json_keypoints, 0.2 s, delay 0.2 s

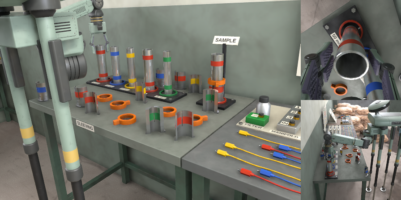R 681 370 176, 0 -1 -100, 86 -50 0, 63. Base. Camera -286 -824 412, 71 62 -34, 64 -76 -5
{"arm": {"points": [680.6, 370.9, 296.0, 644.9, 390.7, 175.9, 716.3, 349.0, 176.2]}, "base": [0.0, 0.0, 0.000]}

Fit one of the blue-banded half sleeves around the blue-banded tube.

{"arm": {"points": [683.4, 357.8, 349.6, 648.5, 379.3, 229.4, 720.3, 338.3, 229.7]}}
